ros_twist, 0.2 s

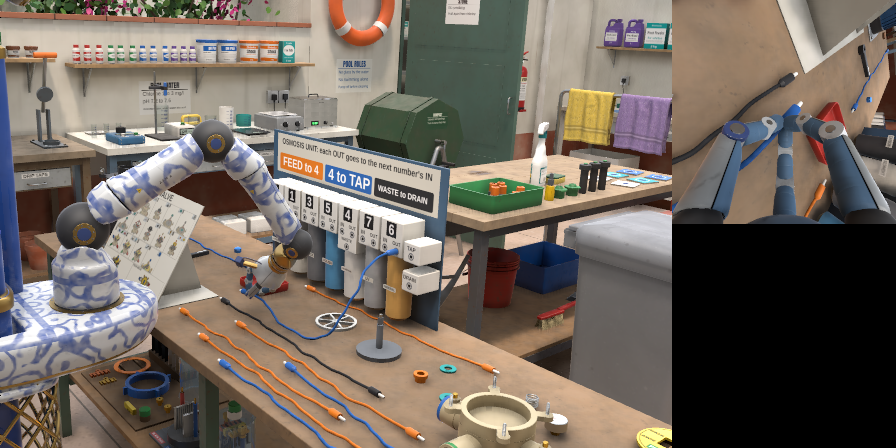R 503 19 54, -7 72 -69, 83 43 37, 2, tips 0 -8 146, 7 4 143, -8 7 147. Base. Camera -482 -1533 741, 61 75 -26, 78 -62 4

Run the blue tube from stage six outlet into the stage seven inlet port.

twist: {linear: {x: 0.001, y: 0.000, z: 0.142}, angular: {x: 0.00, y: 0.00, z: 0.00}}
gripper: {position: 0.000}
thumb: {thumb_x: 0.000, thumb_y: 0.000, thumb_z: 0.000}
index: {index_x: 0.009, index_y: 0.003, index_z: 0.003}
middle: {middle_x: 0.000, middle_y: 0.000, middle_z: 0.000}
cmd_vel: {linear: {x: 0.000, y: 0.000}, angular: {z: 0.00}}
